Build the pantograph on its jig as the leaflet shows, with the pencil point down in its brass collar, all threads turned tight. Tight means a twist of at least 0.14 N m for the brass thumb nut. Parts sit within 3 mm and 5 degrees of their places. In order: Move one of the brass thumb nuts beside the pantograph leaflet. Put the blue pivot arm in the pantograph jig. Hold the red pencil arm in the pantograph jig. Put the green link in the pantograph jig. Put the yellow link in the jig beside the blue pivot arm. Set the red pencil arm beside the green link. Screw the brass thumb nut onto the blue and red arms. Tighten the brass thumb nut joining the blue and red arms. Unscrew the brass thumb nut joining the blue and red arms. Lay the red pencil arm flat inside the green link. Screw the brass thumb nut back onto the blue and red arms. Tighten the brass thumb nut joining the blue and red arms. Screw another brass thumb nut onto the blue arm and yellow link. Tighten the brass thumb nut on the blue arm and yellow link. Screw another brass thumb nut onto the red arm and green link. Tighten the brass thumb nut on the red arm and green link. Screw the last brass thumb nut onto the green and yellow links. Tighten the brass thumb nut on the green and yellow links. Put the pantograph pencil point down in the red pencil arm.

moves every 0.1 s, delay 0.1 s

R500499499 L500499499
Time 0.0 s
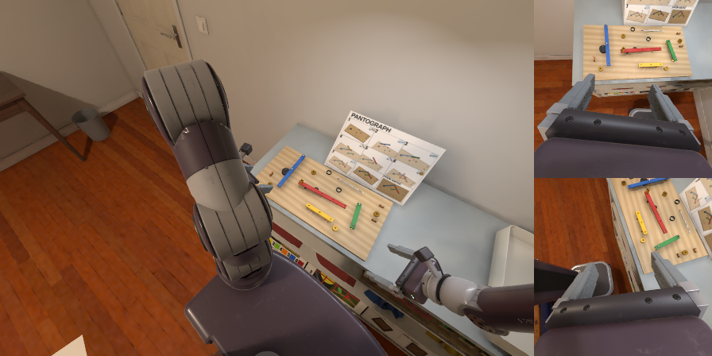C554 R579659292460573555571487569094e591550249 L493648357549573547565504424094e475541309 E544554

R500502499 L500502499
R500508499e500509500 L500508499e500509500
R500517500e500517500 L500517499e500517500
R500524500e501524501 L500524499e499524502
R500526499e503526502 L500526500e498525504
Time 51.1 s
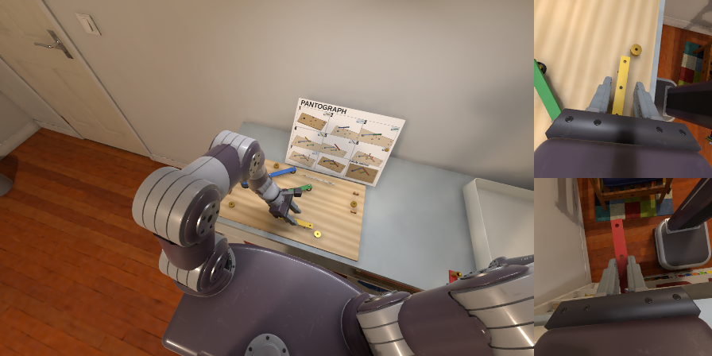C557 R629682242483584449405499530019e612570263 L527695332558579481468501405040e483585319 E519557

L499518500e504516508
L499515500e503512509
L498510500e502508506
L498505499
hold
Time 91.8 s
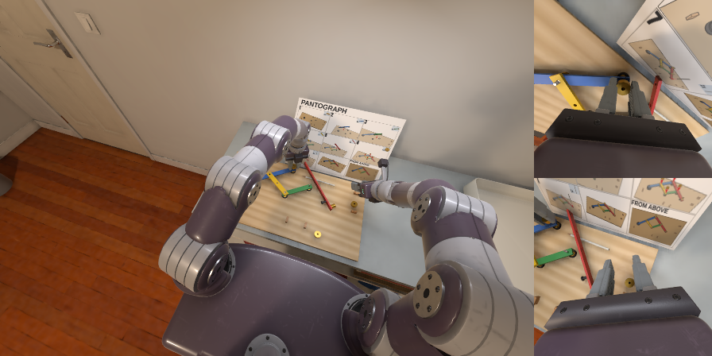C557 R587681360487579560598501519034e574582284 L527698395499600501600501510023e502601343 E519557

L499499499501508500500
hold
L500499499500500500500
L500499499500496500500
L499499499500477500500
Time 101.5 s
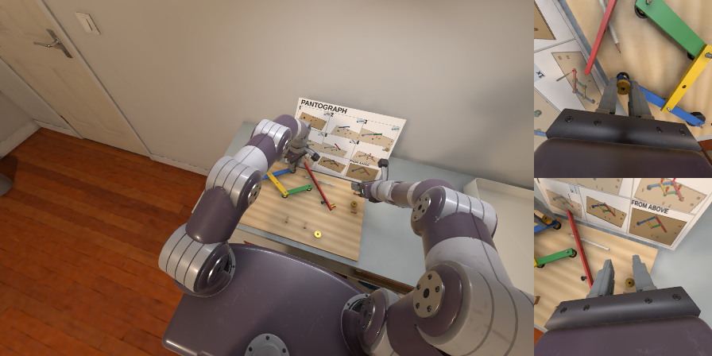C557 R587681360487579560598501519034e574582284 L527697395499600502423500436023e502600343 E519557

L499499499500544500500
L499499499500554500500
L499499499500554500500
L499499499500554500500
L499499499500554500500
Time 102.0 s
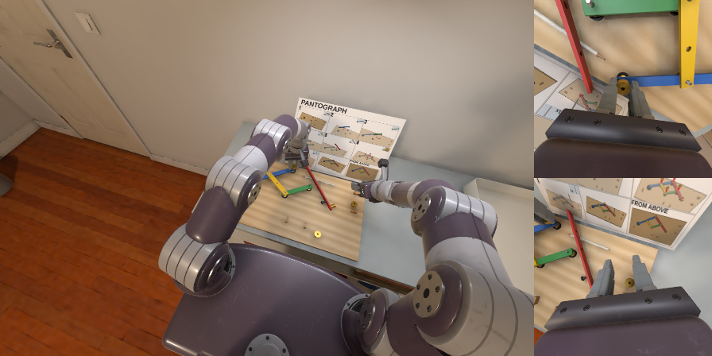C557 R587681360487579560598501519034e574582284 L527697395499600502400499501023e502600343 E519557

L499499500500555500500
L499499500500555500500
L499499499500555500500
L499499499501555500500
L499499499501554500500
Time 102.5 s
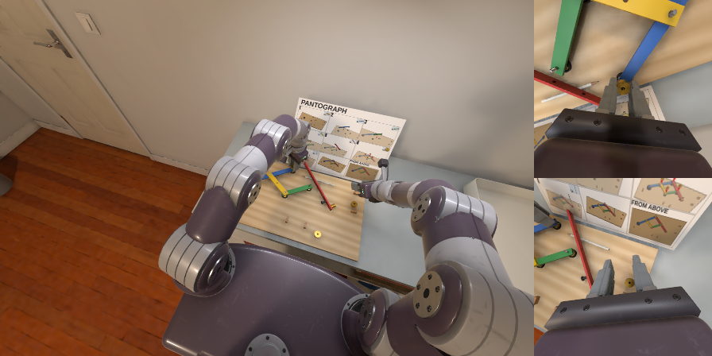C557 R587681360487579560598501519034e574582284 L527697396500600501446499584023e502601343 E519557

L499499499500554500500
L499499499500555500500
L499499499501555500500
L499499499501554500500
L499499499501554500500
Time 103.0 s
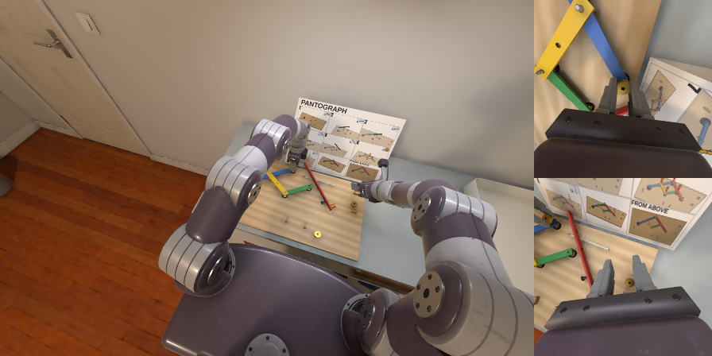C557 R587681360487579560598501519034e574582284 L527698395500600501540499592023e502600343 E519557

L499499500500555500500
L499499500500552500500
L500499499501537500500
L500499499501520500500
L499499499500508500500
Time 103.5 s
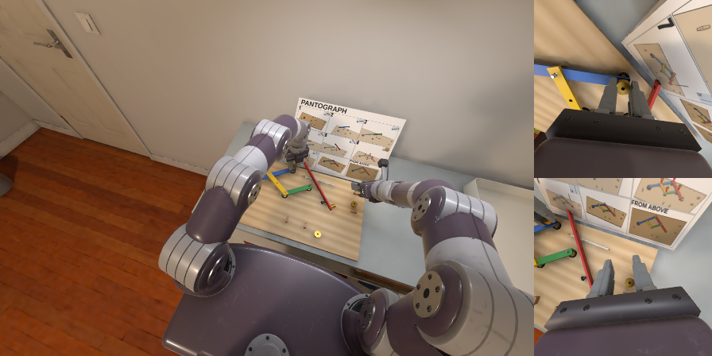C557 R587681360487579560598501519034e574582284 L527698395499600501596500527023e502600343 E519557

L499499500
hold
hold
L499499499501513500500
L499499499501523500500
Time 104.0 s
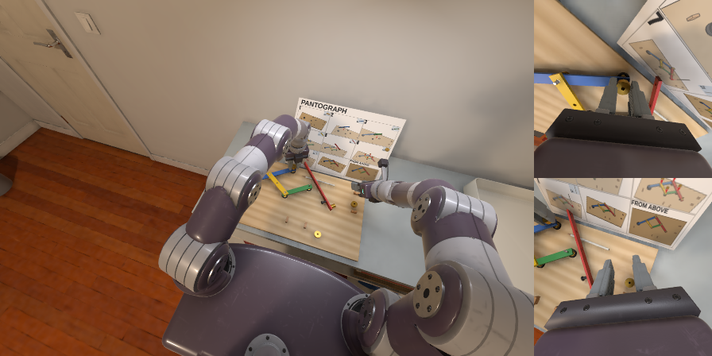C557 R587681360487579560598501519034e574582284 L527698395499600501598501520023e502601343 E519557

L499499499500518500500
hold
hold
hold
L500499500500513500500
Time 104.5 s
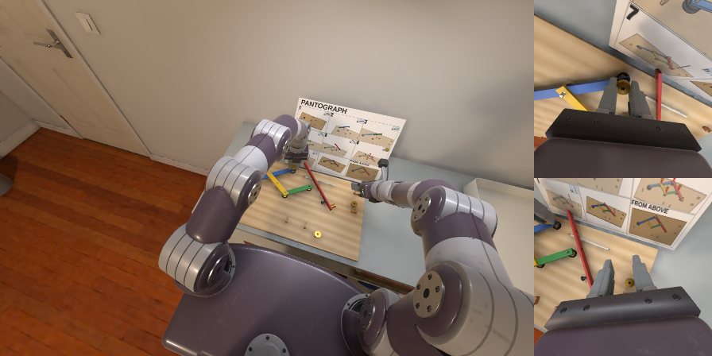C557 R587681360487579560598501519034e574582284 L527698395499600501600501497023e502600343 E519557

L500499500500523500500
L499499499501518499500
L499499499501507499500
hold
L500499499500500500500
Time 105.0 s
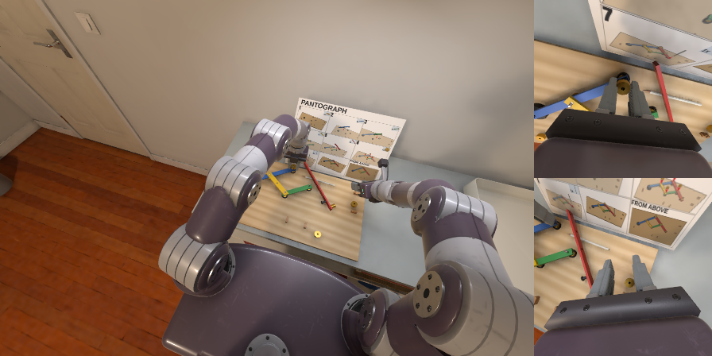C557 R587681360487579560598501519034e574582284 L527698395500600502597501475023e502600343 E519557

hold
hold
L499499499500500500510
hold
hold
hold
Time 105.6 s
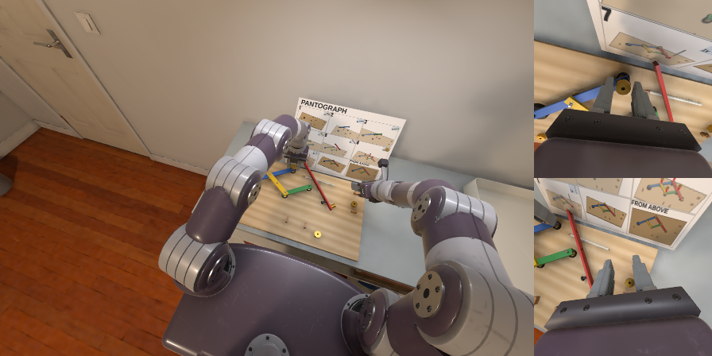C557 R587681360487579560598501519034e574582284 L527698395499600502597501475033e502600343 E519557

L499499499500497500500
L499499499500479500500
L499499499500460500500
L500499499500449500500
L500499500500447500500
L499499499500447500500
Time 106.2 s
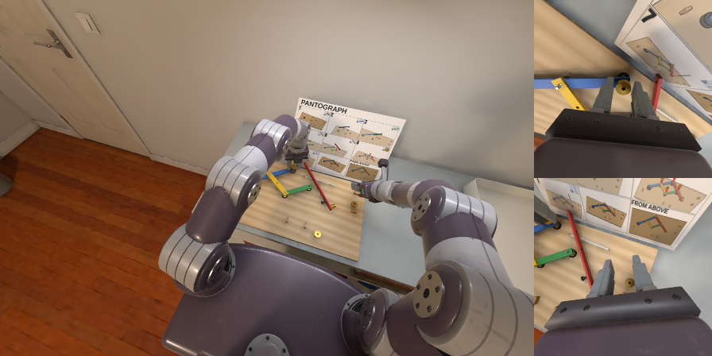C557 R587681360487579560598501519034e574582284 L527698395499600502598500522033e502600343 E519557

L499499499500448500500
L499499499500448500500
L500499499500448500500
L499499499500448500500
L499499499500447500500
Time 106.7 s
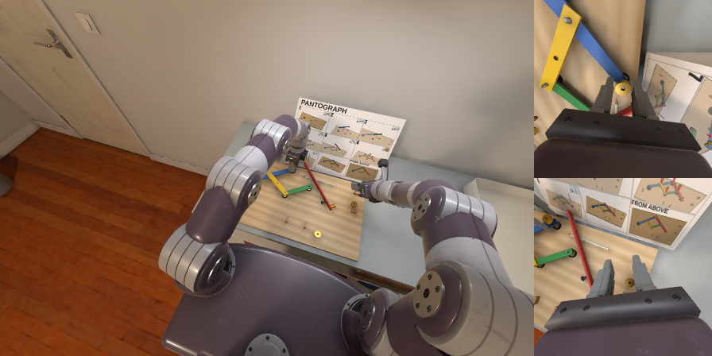C557 R587681360487579560598501519034e574582284 L527698395499600502539499592033e502600343 E519557

L499499499500447500500
L500499499500450500500
L500499499500465500500
L499499499500481500500
L499499499500492500500
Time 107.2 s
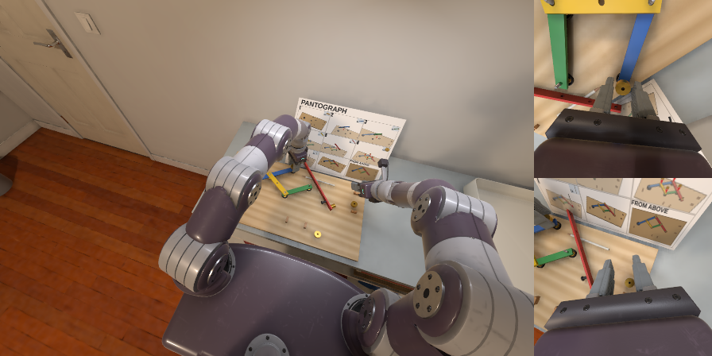C557 R587681360487579560598501519034e574582284 L527698395499600502455498589033e502601343 E519557

hold
hold
L499499499500501499467
hold
L499499499500500500500
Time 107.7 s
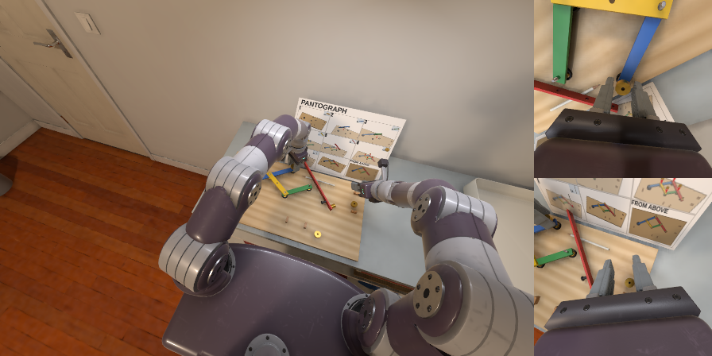C557 R587681360487579560598501519034e574582284 L527698395499600502449498586023e502600343 E519557

hold
L500499500500502500500
L500499500500513500500
L499499499500522500500
L499499499500518500500
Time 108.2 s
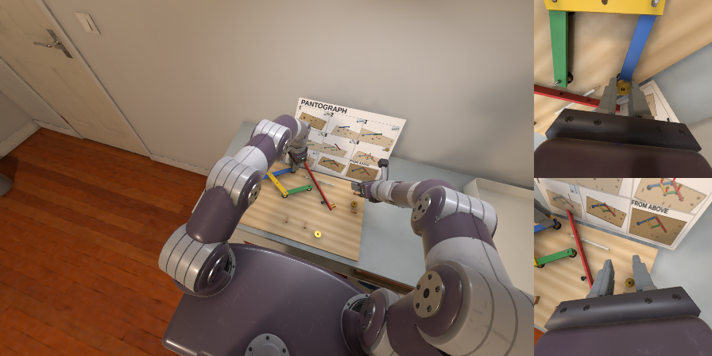C557 R587681360487579560598501519034e574582284 L527698396499600501460499592023e502601344 E519557

hold
hold
hold
L499499499501513500500
L499499499501523500500
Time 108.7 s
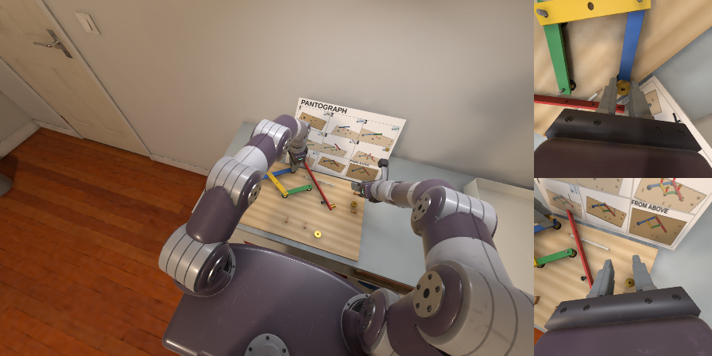C557 R587681360487579560598501519034e574582284 L527698396499600501471499596023e502601344 E519557

L499499499500519500500
hold
hold
hold
L500499500501513500500
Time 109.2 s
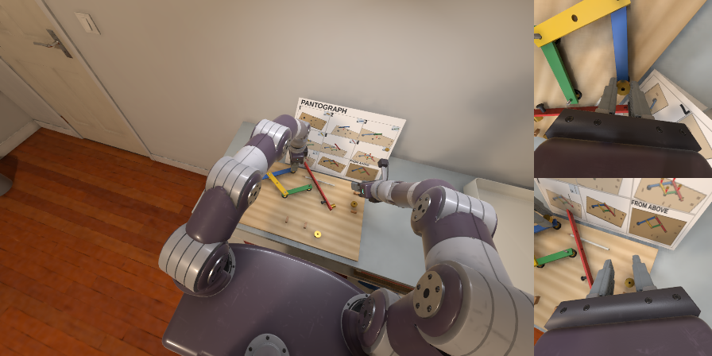C557 R587681360487579560598501519034e574582284 L527698395499600501492499600023e502601344 E519557

L500499500501524500500
L499499500500519500500
L499499499500508500500
hold
hold
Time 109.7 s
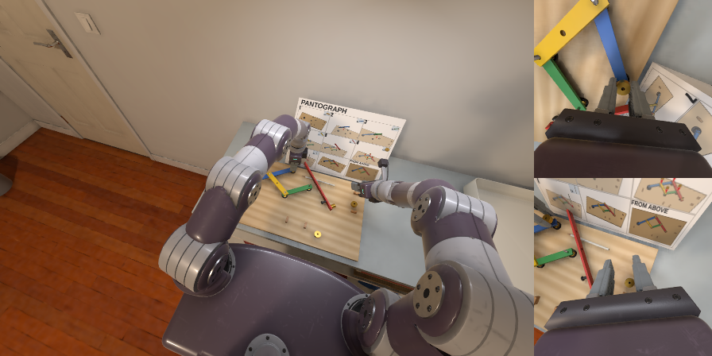C557 R587681360487579560598501519034e574582284 L527698395499600502514499599024e502601343 E519557

L499499499500491500500
L499499499500481500500
L499499499500475500500
L500498499500474500500
L500499499500475500500
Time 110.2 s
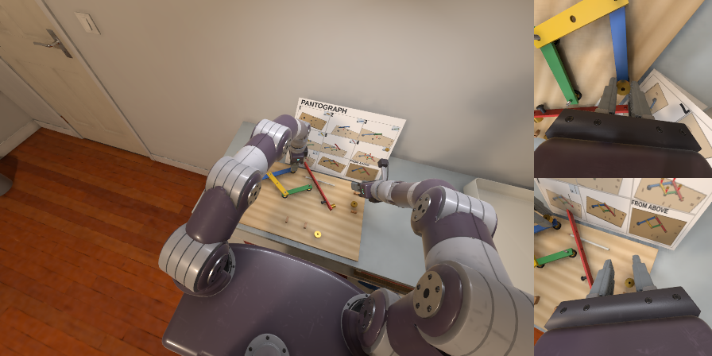C557 R587681360487579560598501519034e574582284 L527698395499600502488498599024e502600343 E519557

L499499499500478500500
L499499499500487500500
L499499499500495500500
hold
hold
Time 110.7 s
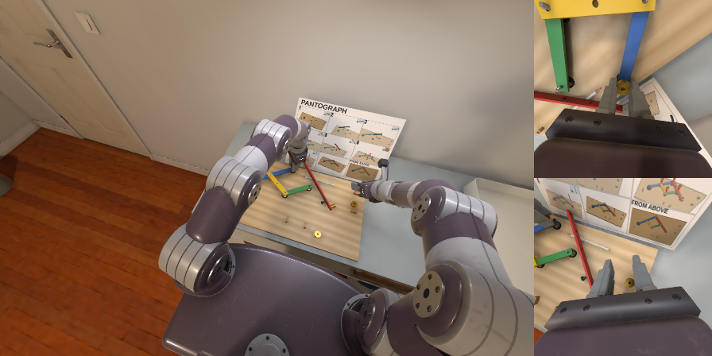C557 R587681360487579560598501519034e574582284 L527698395499600502464498593023e502600343 E519557

L500499499500478500500
L500498499500456500500
L499498499500446499500
L499499499500447499500
L499499499500447500500
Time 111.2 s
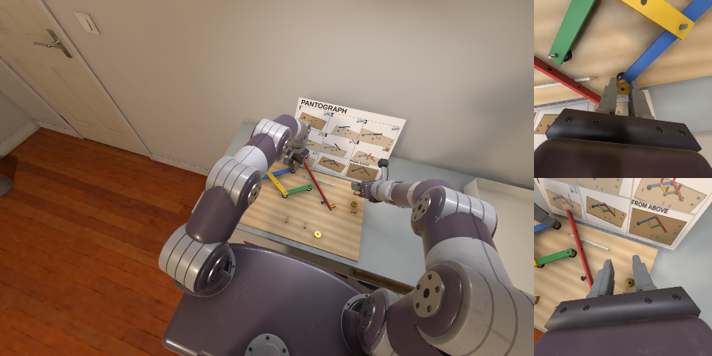C557 R587681360487579560598501519034e574582284 L527698395500600502418499557023e502600343 E519557

L500499499500446500500
L500499499500446500500
L499499499500446500500
L499499499500446500500
L499499499500446500500
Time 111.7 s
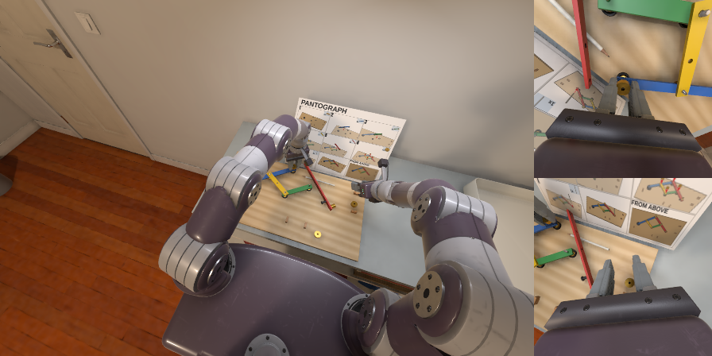C557 R587681360487579560598501519034e574582284 L527698395499600502407500464023e502601343 E519557

L499498499500446500500
L499498499500446500500
L499499499500446500500
L499499499500447500500
L499499499500446500500
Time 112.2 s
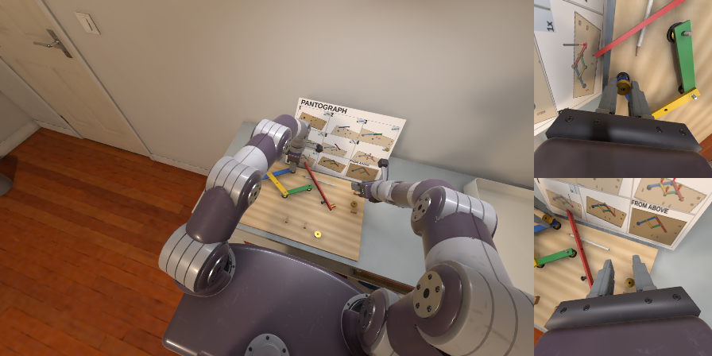C557 R587681360487579560598501519034e574582284 L527698395499600501477501403023e502601343 E519557

L499499499500446500500
L499498499500446500500
L499498499500449500500
L499499499500464500500
L499499499501480500510
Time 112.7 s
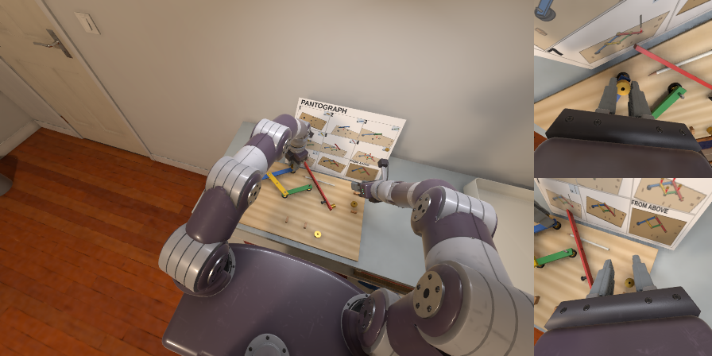C557 R587681360487579560598501519034e574582284 L527697395500600501565501424023e502600343 E519557

L500499499501492500500
hold
hold
L499499499500504500500
L499499499500523500500
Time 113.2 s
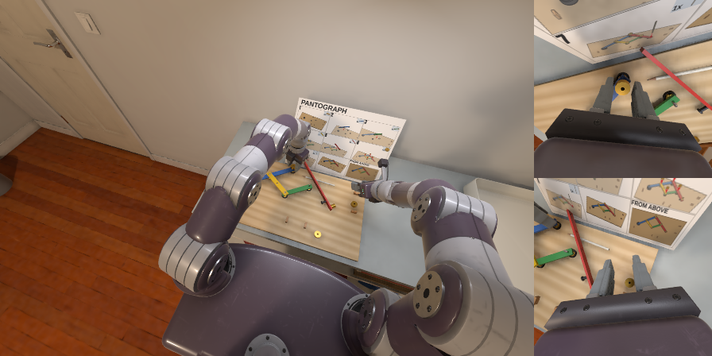C557 R587681360487579560598501519034e574582284 L527697395499600502572502431033e502600343 E519557

L499499499500543500500
L499499500500554500500
L499499500500556500500
L499499499500556500500
L500499499500556500500
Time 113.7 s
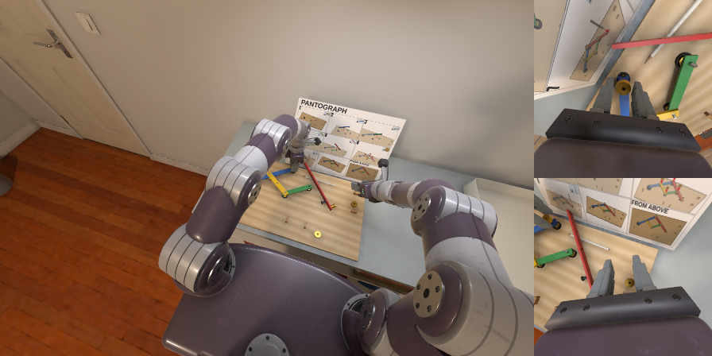C557 R587681360487579560598501519034e574582284 L527697396499600502499502400033e502600343 E519557

L500499499500556500500
L499499499500556500500
L499499499500556500500
L499499499500556500500
L499499499500556500500
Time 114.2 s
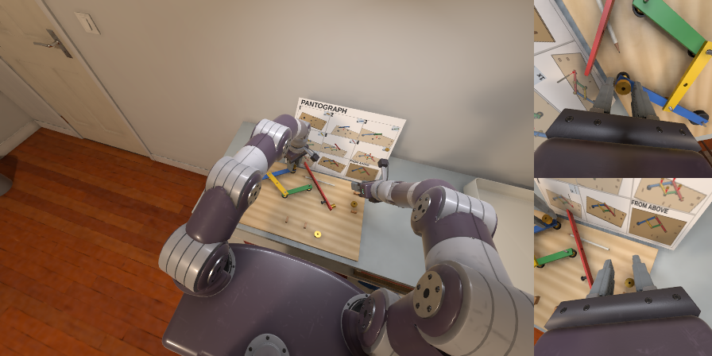C557 R587681360487579560598501519034e574582284 L527697396499600502415500447033e502600343 E519557

L499499499500556500500
L499499499500556500500
L499499499500556500500
L499499499500556500500
L500499499500556500500
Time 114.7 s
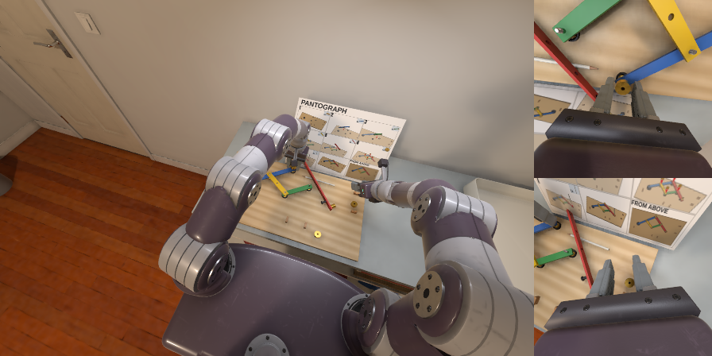C557 R587681360487579560598501519034e574582284 L527698396499600501410499545033e502600343 E519557

L500499499500556500500
L499499499501556500500
L499499499501556500500
L499499499500556500500
L500499499500556500500
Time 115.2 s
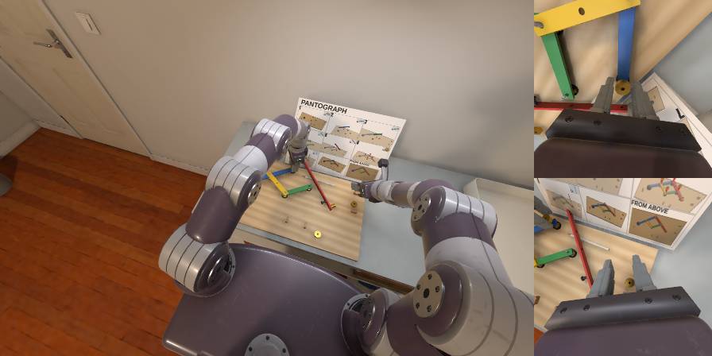C557 R587681360487579560598501519034e574582284 L527698395499600502491498600033e502600343 E519557

L499499499500556500500
L499499499501556500500
L499499499501556500500
L500499499500556500500
L500499499500556500500
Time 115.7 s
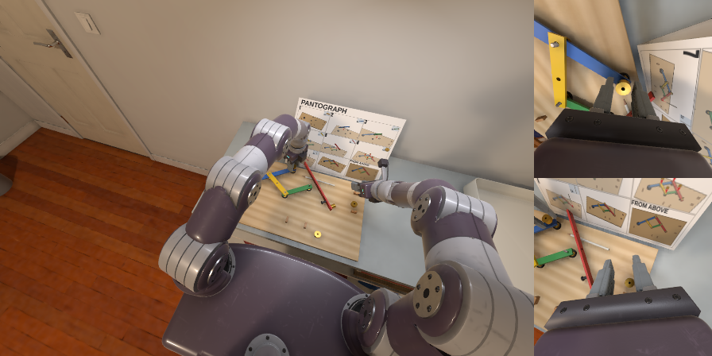C557 R587681360487579560598501519034e574582284 L527698395499600502580500560033e502600343 E519557

L499499499500556500500
L499499499500553500500
L499499500500538500500
L499499499500521500467
L499499499
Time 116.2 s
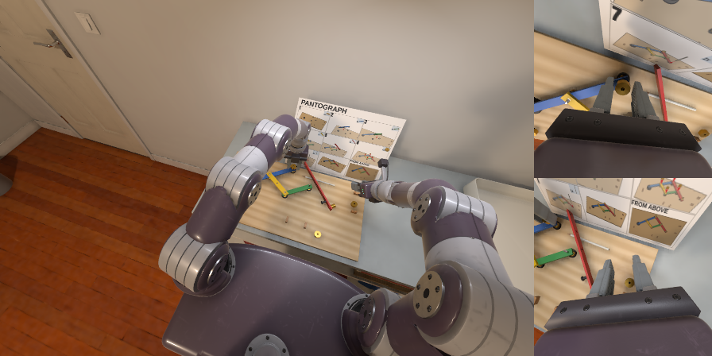C557 R587681360487579560598501519034e574582284 L527698396499600501598501480033e502601344 E519557

L500499499501502499500
hold
L499499499500500500500
hold
hold
